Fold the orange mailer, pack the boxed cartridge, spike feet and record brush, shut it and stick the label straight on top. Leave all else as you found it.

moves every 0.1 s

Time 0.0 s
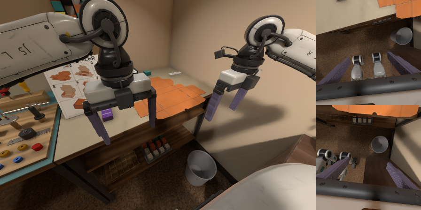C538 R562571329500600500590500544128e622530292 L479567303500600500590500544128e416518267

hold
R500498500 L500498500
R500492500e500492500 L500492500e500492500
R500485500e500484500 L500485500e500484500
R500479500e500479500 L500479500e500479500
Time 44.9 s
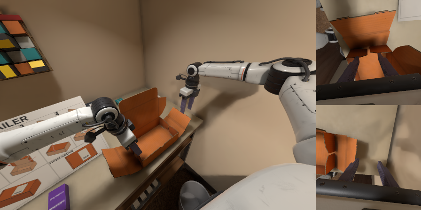C538 R544611379500600501577500564063e590529321 L473614318517598514435500576063e403550262

R470477476
R465480472e494486501
R464485471
R465491472
R467497473
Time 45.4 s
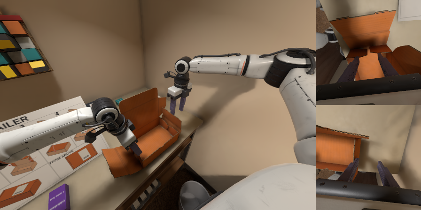C538 R527602364500600501577500564064e588524321 L473614318517598514435500576063e403550262

R468504474
R470510476e484498506
R477515482e486499505
R484518487
R489521491
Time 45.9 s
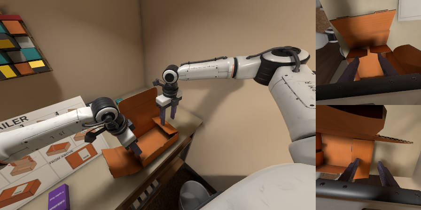C538 R513608352500600501577500564063e581523324 L473614318517598514435500576063e403550262

R492523494
R494523496
R497524498
R501525502
R505524505
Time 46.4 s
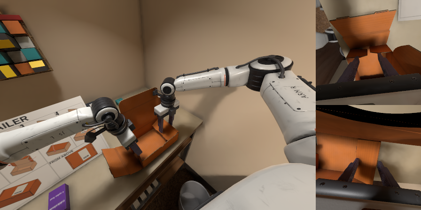C538 R511620351500600500577500564064e578529326 L473614318517598514435500576063e403550262

R509522508
R511519510502500501460e505505499
R508513508512500509460
R504506505522500517460
R501501501525500520460e552506475
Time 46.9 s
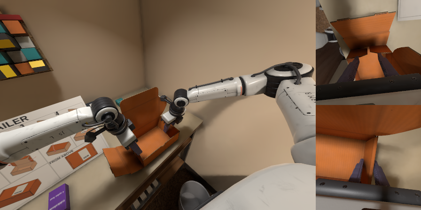C538 R514627354482596522577500564028e590532322 L473614318517597515435500576064e403550262

R502501501523500519468
R502502500520500517500
R502501499518500515500e533527474 Le501503500
R501501498512500509500
R500502498505499503500
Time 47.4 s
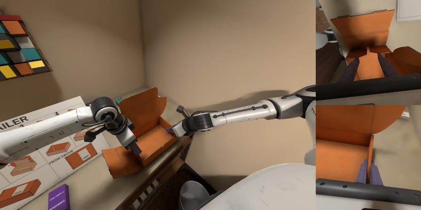C538 R515626354459577549577500564009e609542308 L473614318517598514435500576063e403550262

hold
L499509498
hold
hold
L501493500505514502500
L503478503511528504460
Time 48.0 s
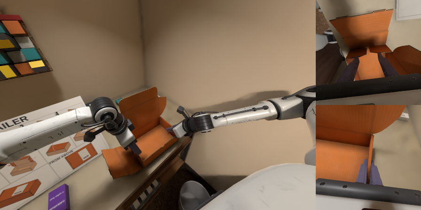C538 R515626354459576550577499564009e610542308 L473614318517597515437499578064e402549262

L507476509514532504460
L511484512514532504460
L513491514514532504460
L514494515514533504460
L515495515513533504477
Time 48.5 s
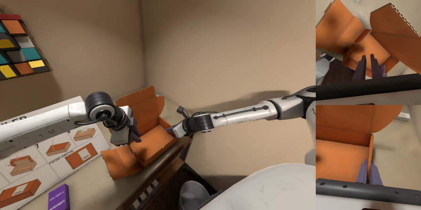C538 R515626353458576549576500565009e610542308 L478605323522593528494472596015e401546261

L516495517513532504500
L517496518514532503500
R499502500500500500510 L518496518514532503500
L519496518514532504500
L522497519513529503500
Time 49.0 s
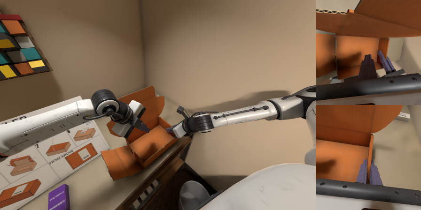C538 R515626353458576549576500565009e610542308 L488602334537587534555450567000e405547264

L529500524508518502500
R500502500499500500504 L535502530
L539503532
R500500501500500500491 L538505532
L532515527
